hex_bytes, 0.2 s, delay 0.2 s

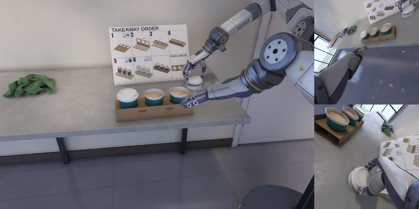R 191 462 1020, 0 100 0, -99 0 -15, 64, tips 15 7 124, 24 87 126, 6 86 125, -10 41 58, -21 40 52. L 165 326 460, 0 100 0, 76 0 -65, 31, tips 56 -104 75, 27 -144 96, 5 -156 100, -18 -144 98, -40 -123 85. Base. Camera 1279, 0 52 85, 100 0 0

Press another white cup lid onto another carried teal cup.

8C58DF6507FE7FC7F37C3800800800800800800800800800800800800800800800800800800800800800AE8800800800800800800800800800800800800800800800800800800
